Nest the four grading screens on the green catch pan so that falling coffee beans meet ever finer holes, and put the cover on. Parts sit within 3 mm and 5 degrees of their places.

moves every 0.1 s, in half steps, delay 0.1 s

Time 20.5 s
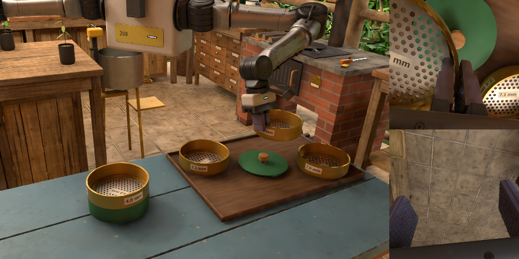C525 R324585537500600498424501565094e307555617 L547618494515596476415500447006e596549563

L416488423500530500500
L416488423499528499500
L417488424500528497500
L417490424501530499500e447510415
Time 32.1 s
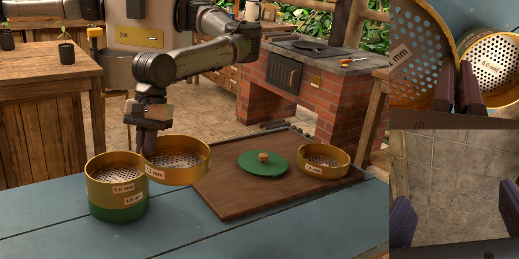C525 R324585537500600498424502565094e307556616 L474600427490596473405499533006e530553502

L501500499
L501500501499500499500
L499500501
L481500509499496499500
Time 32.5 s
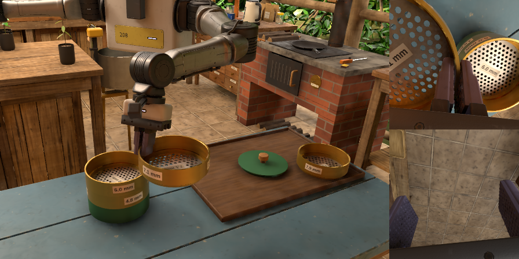C525 R324585537500600498424502565094e307556616 L474601427490596472406500533006e530554502

L457502521499494499500
L430504536500492500500
L413506544500492500500
L405506548500490497500
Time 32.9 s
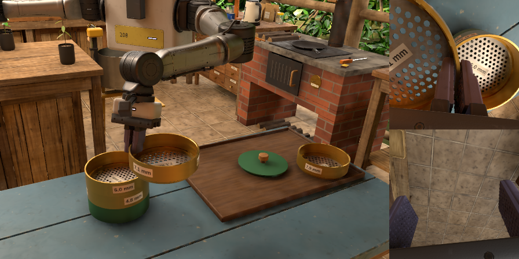C525 R324585537500600498424502565094e307556616 L463601432491596472404500529006e525554501

L404508550500490497500e444496493
L410510547500490500500e445498494
L421518542500490500500e451502497
L445528530
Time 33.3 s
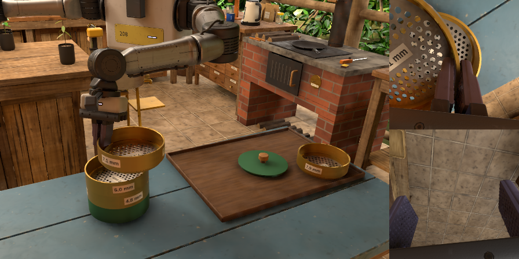C525 R324585537500600498424502565094e307555616 L444604442494596472402500521006e514554500

L470530518
L489528505
L497526500
L500522500
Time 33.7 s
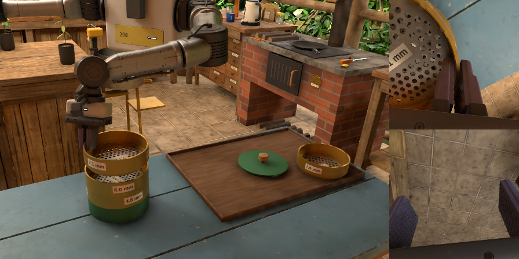C525 R324585537500600498424502565094e307556616 L438610445494596472402500520006e510557500

L501518499
L501516499
L501514499
L500508500
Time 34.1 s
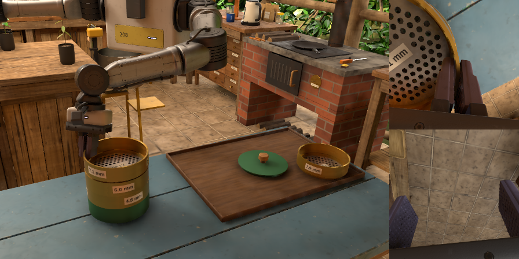C525 R324585537500600498424502565094e307556616 L438614445494596472402500520006e510559500

hold
L501504501
hold
L500498500
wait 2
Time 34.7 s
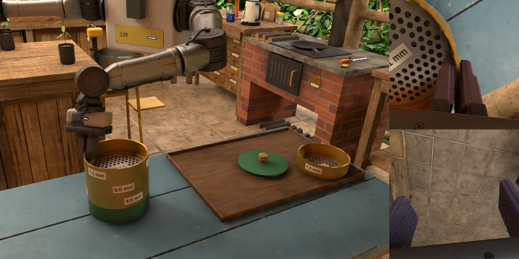C525 R324585537500600498424502565094e307556616 L438614445494596471402500520006e510559500

R499500499 L500500500499500499500
L500500500500500500524
hold
L500500500
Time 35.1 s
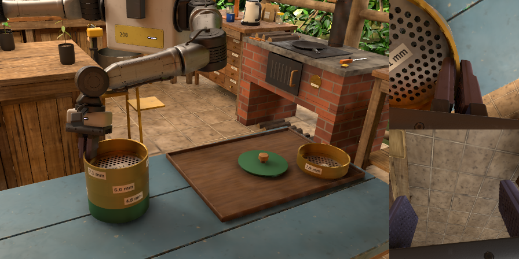C525 R324585537500600498424502565094e307556616 L438614445494596471402500520006e510559500

hold
hold
hold
hold
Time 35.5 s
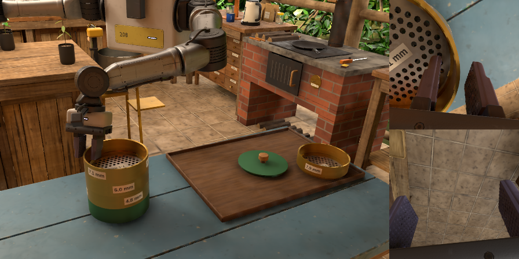C525 R324585537500600498424502565094e307556616 L438614445494596471402500520030e510559500

L500482500
L503460500
L524444505
L551440510500498500500
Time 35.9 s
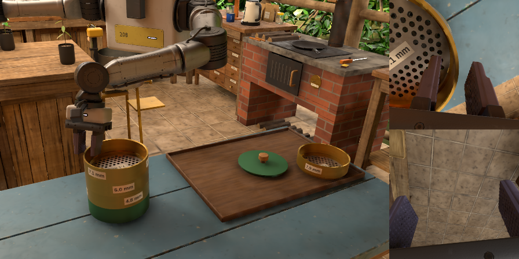C525 R324585537500600498424502565094e307556616 L438609445494596471402500520030e512556500

L580458518500492500500
L600482521500486500500
L610500523500482500500
L613502523500480500500
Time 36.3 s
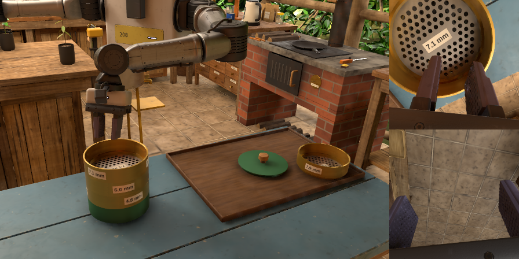C525 R324585537500600498424502565094e307556616 L455602449496595470401500513030e532553503

L613502523500480500500
L613502523500480500500
L611504524500480500500e588494541
L610508523500480500500
